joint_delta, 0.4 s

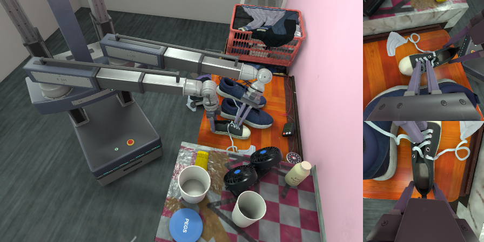R joints -49 177 155 -1 -78 5, 570 414 33, 15 14 -98, 69 -72 0, 49. L joints 41 158 156 33 -103 89, 634 503 71, 17 -56 -81, -83 -52 18, 12. Torso joints 356. Camera 1034 -57 912, -52 31 -80, 53 85 -1

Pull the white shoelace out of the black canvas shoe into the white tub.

R500500500502499500490 L499500500500500501489
